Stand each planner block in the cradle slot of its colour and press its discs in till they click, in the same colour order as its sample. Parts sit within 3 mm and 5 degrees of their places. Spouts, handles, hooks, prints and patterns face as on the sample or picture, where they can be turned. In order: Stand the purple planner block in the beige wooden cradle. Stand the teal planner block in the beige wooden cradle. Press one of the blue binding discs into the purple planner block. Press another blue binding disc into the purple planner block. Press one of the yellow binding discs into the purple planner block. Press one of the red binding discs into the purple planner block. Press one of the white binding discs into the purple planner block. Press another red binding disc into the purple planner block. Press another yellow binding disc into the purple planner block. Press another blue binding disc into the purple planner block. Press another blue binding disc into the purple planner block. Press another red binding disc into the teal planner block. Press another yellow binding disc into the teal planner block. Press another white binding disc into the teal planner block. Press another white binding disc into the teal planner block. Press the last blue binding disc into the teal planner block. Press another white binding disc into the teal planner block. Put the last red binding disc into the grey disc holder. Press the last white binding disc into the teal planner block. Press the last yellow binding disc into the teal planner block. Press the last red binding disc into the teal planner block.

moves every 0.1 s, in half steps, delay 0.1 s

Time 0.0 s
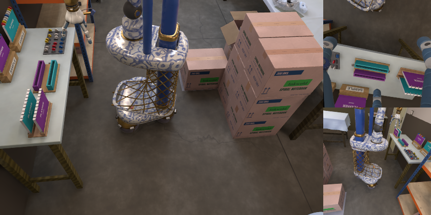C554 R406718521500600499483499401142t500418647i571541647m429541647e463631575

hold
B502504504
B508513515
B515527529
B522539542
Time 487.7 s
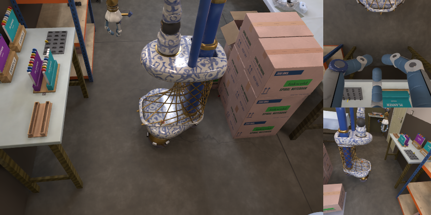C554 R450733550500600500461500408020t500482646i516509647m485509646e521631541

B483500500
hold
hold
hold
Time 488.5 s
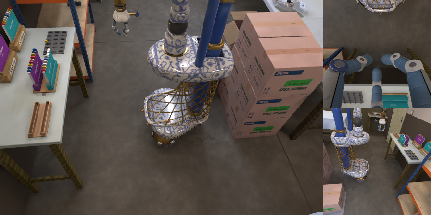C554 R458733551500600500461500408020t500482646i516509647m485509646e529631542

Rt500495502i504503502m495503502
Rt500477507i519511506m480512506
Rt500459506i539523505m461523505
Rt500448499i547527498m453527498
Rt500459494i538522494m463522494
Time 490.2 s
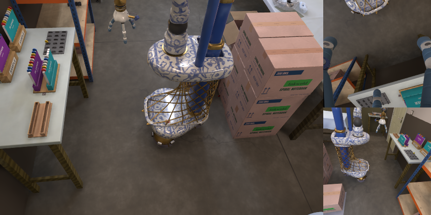C554 R458733551500600500423500436142t500418647i571541647m429541647e529633535

R500500500500588500500
R499500497500588500500
R500500500500586500500e487528435
R501498503500586500500
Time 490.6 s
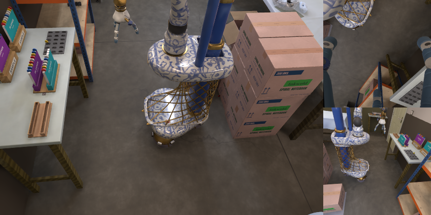C554 R458733550500600500400500495142t500418647i571541647m429541647e526636522

R500498500500586500500
R501500498500578500500
R500500500500562500500e484528456
R500500500500538500500
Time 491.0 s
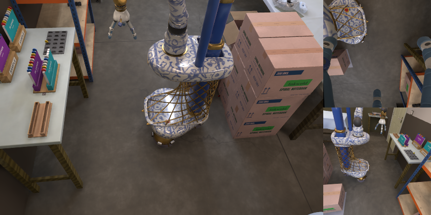C554 R458733551500600499415500553142t500418647i571541647m429541647e523643510

R500500500500516500500
hold
hold
R498510499500504500500
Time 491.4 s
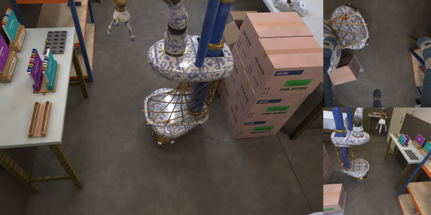C554 R458733551500600499426500567142t500418647i571541647m429541647e522645506

R497524498500512500500
R492542493500520500500
R491556492500528500500
R489566491502532501500
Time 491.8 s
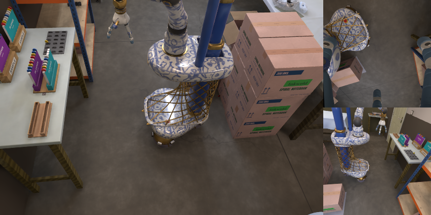C554 R457738550500600499431500572142t500418647i571541647m429541647e519647505

R489570491502534501500e457534471
R490570490500536500500e454538471
R490570490499536502500
R487570490499536502500
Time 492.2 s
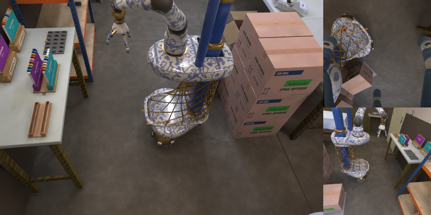C554 R455752548500600500451500587142t500418647i571541647m429541647e510653500

R490570490500536500500
R488572489500536500500
R490572490499536502500
R489570491501536503500
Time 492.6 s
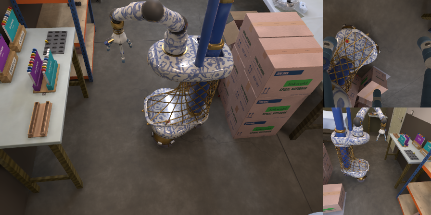C554 R453767546501600500475500597142t500418647i571541647m429541647e501662496

R489570491501536503500
R488570489500534500500
R488570489500534500500
R489570491499536502500
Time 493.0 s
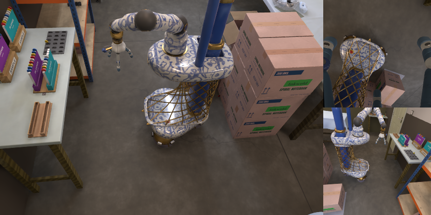C554 R450783544500600500501500600142t500418647i571541647m429541647e493673492

R489570491499536502500
R489566491499534502500
R490560490500530500500
R494546494500522500500
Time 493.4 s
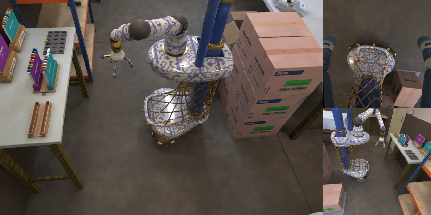C554 R448797542500600500527500596142t500418647i571541647m429541647e486684490

R496532495501516503500
R497516498
R500504500500502500500
hold
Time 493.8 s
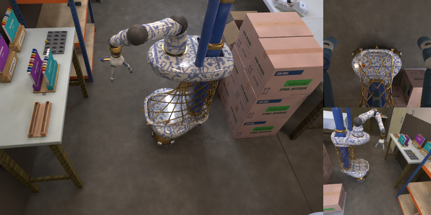C554 R447805541499600501539500592142t500418647i571541647m429541647e484690490

R500498500
hold
hold
R500498500e503500499
Re504502500
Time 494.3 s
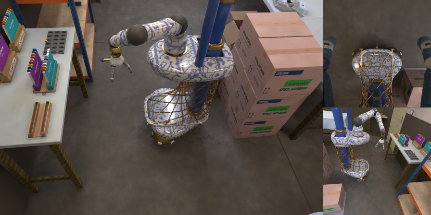C554 R447805541500600500539500592142t500418647i571541647m429541647e484690490

Re507504500
Re507504500
Re509506501
Re510506499
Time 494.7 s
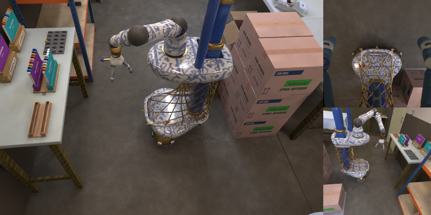C554 R447805541500600500539500592142t500418647i571541647m429541647e485691490

Re512508500
Re513508501
Re516512500
R500498500e516512500
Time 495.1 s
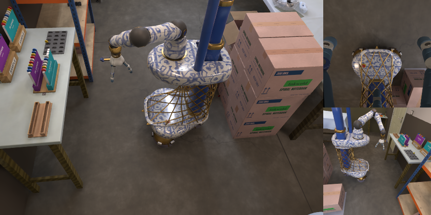C554 R447805541500600500539500592142t500418647i571541647m429541647e487692490

Re516512500
Re518514501
Re520518502
Re522518501
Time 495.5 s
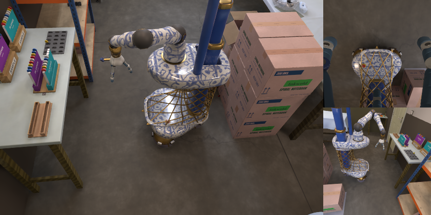C554 R447804541500600500539500592142t500418647i571541647m429541647e491695490

Re522520501
Re522522501
Re521522503
Re521522503
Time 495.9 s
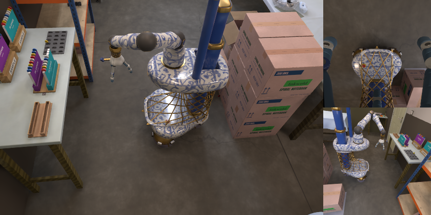C554 R447804541500600500539500592142t500418647i571541647m429541647e495699491

Re521524503
Re521526503
Re521526503
Re520526502
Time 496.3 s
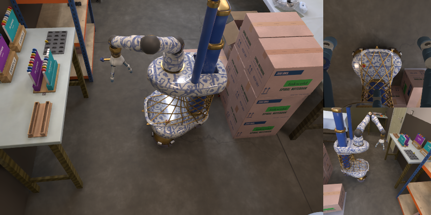C554 R447804541500600500539500592142t500418647i571541647m429541647e500704491

Re519526504
Re519526504
Re519528504
Re517528503
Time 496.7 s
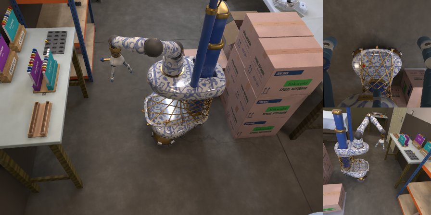C554 R447804541500600500539500592142t500418647i571541647m429541647e504709492

Re514526503
R500502500e512524502
Re510522503
Re510518503
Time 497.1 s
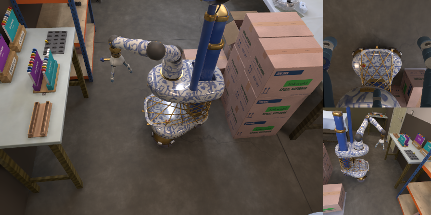C554 R447805541500600500539500592142t500418647i571541647m429541647e507715493

Re508516502
Re506514501
hold
Re503510502
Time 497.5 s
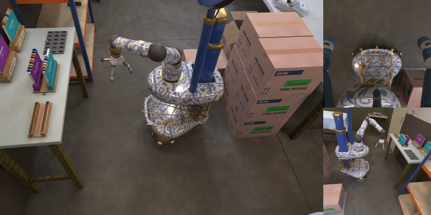C554 R447805540500600500539500592142t500418647i571541647m429541647e509718493

hold
hold
hold
R500502500
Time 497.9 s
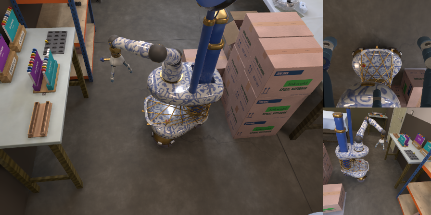C554 R447805541500600500539500592142t500418647i571541647m429541647e510719494

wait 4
R500496496
R499490490501498503500
R497484485501496505500e524490502
R497478477500496507500e532484505
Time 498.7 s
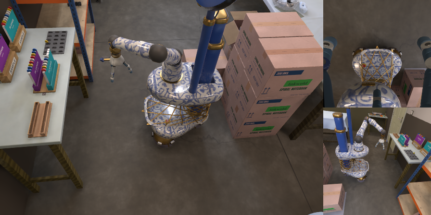C554 R447804540499600500538500592142t500418647i571541647m429541647e511719493

R498470471499494509500e538480506
R498466467498492511500e544478507
R500462461498492512500e551476511
R501458454498490512500e557472517
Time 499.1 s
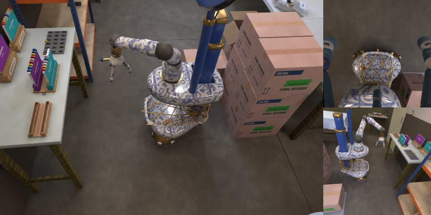C554 R446798534493600500534502594142t500418647i571541647m429541647e519715494

R503452451495490513500e560470523
R506448450494490515500e563468531
R509446448492490514500e565466540
R511448444490488513500e563464547
